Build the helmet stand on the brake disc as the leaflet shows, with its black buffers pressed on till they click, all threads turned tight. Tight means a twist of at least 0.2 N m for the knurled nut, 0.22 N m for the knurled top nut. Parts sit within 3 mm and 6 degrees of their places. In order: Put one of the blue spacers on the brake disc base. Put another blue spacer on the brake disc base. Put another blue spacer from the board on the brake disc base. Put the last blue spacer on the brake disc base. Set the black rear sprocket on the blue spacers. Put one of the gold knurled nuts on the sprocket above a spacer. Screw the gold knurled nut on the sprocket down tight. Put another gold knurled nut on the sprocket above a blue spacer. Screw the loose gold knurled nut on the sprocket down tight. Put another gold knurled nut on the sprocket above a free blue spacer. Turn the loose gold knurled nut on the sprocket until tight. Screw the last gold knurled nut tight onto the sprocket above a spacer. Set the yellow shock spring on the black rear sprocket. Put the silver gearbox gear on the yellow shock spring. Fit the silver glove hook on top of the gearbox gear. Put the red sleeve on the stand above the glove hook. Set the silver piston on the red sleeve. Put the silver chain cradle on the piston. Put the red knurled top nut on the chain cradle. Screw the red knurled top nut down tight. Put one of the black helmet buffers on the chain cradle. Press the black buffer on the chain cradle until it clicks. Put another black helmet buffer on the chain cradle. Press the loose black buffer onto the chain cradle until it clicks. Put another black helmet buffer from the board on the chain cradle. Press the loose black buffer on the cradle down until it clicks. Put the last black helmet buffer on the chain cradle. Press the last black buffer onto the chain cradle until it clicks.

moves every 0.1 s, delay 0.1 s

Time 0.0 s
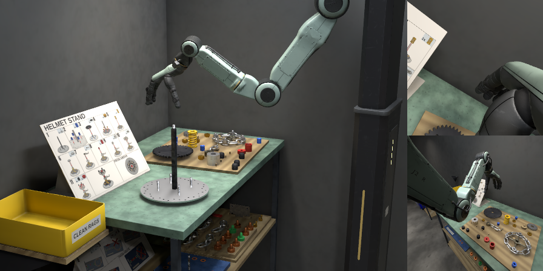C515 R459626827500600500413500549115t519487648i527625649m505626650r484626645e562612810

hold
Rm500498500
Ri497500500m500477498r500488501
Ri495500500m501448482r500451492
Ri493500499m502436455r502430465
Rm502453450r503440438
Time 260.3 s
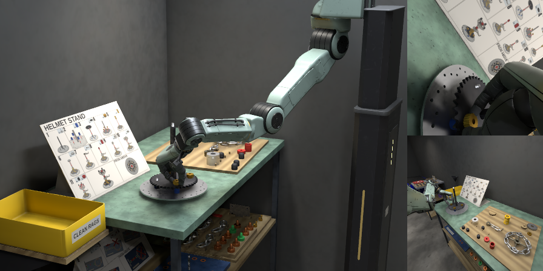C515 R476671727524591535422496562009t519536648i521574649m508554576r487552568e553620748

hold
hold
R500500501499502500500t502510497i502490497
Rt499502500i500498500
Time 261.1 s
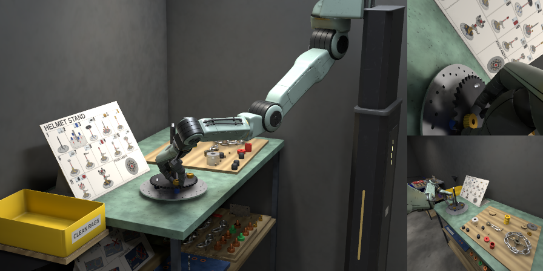C515 R476671727523591536419497559012t520534648i521577650m508554576r487552568e554622748

R502500500500475500500
R502500499500472501500t500499500
R503500499500469501500t500499501i499502501m499498514r500496512
R504500500500466500500t500504500i500497500m499498512r500497511
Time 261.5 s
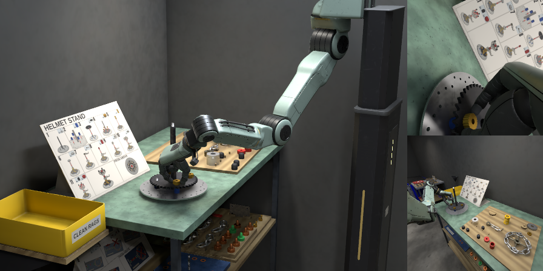C515 R476671726508591541403497525013t519534648i521577649m508554576r487552568e564637756

R504501501500463500500t501511498i501491498m500499506r500499505
R503501502500461500500t500499500i500502500m500500503r500500503
R503500502500461500500t500496501m500500503
R502500502500463500500t499496501i499504501m500500503
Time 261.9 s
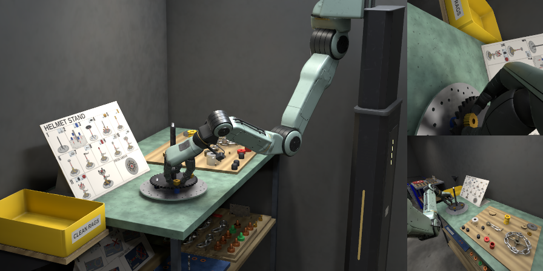C515 R477671726485591540404497471010t520536648i521577649m508552586r487549577e575650768

R502501502499464500500
R502501503499465500500i499500500
R501501503499466499500i500499500
R501501503500466499500t500501500
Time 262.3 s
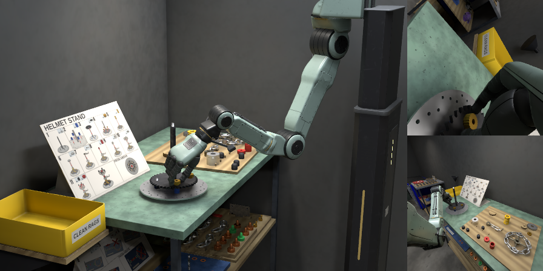C515 R477671727465590526434496425015t519532649i520581650m508552589r487548579e579656780

R500501503500466499500
R500501503499465499500
R500500504499464499500
R499500504500470499500t500504500i501496500
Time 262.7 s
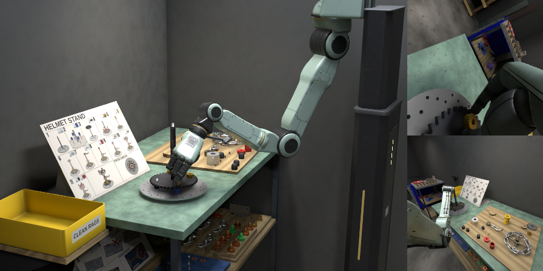C515 R478671727457590505481497402014t520533649i520580650m508552589r487548579e575655786

R499500502500482498500t500504499i500496499
R500501500500500498500t501511497i502489497m500500498r500500498
R500501498500520499500t502518495i503483495m500500496r500500496
R500500496500533499500t502523493i504478493
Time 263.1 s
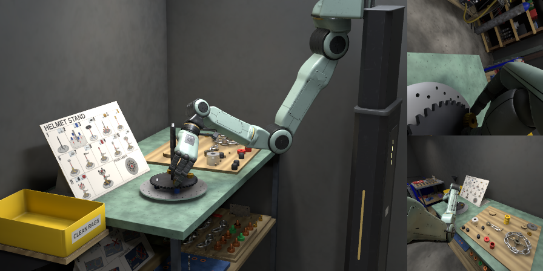C515 R477671727458590494507497400010t520535648i521577650m508552589r487548579e569653787

R500500496500536500500t503524492i503478492m500500496r500500496
R499500497500535500500m500500496r500500497
R499500497500535500500t505522493i502481494m500500496r500500497
R498500498500535501500t505520494i503483495m500500496r500501497
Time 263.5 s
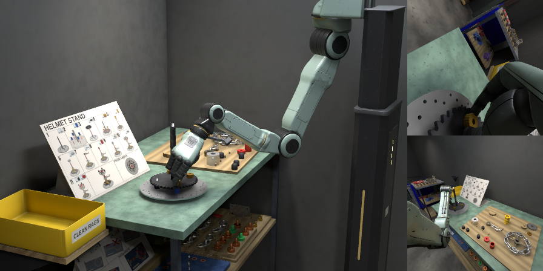C515 R477671727461591515458497409008t518536648i521574649m508552584r487548574e577656783

R498500498500536501500t505519494i503484495m500500496r500501497
R498500498501536501500t504517495i502486495m500500496r500501497
R497500498501537500500t503515496i501487496r500501497
R497500498501539500500t503514496i501488496m500501498
